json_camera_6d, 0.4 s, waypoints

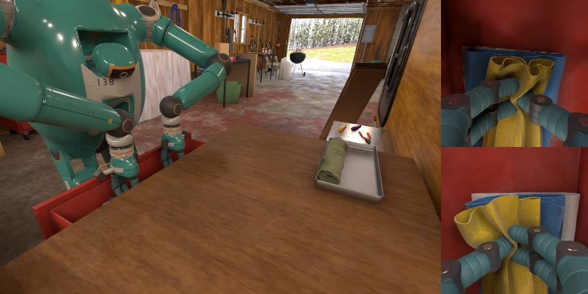R -268 153 693, -4 91 41, -87 -24 43, 0, tips 0 -10 144, 12 2 145, -12 2 144. L -166 85 855, -3 91 41, 87 23 -44, 0, tips 0 10 144, 12 -3 145, -12 -4 144. Base. Camera 1138, 3 -91 -41
{"right": {"position": [-0.268, 0.153, 0.693], "rotation": [-0.494, 0.339, -0.800, -0.868, -0.240, 0.434], "gripper": 0.000, "thumb": [0.000, -0.010, 0.144], "index": [0.012, 0.002, 0.145], "middle": [-0.012, 0.002, 0.144]}, "left": {"position": [-0.166, 0.085, 0.855], "rotation": [0.499, -0.343, 0.796, 0.866, 0.230, -0.443], "gripper": 0.000, "thumb": [0.000, 0.010, 0.144], "index": [0.012, -0.003, 0.145], "middle": [-0.012, -0.004, 0.144]}, "base": [0.000, 0.000, 0.000]}

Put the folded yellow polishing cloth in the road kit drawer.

{"right": {"position": [-0.268, 0.156, 0.694], "rotation": [-0.504, 0.338, -0.795, -0.862, -0.243, 0.444], "gripper": 0.000, "thumb": [0.000, 0.014, 0.129], "index": [0.012, -0.018, 0.134], "middle": [-0.012, -0.014, 0.135]}, "left": {"position": [-0.166, 0.087, 0.856], "rotation": [0.498, -0.343, 0.796, 0.867, 0.230, -0.443], "gripper": 0.000, "thumb": [0.000, -0.014, 0.129], "index": [0.012, 0.015, 0.134], "middle": [-0.012, 0.014, 0.135]}, "base": [0.000, 0.000, 0.000]}
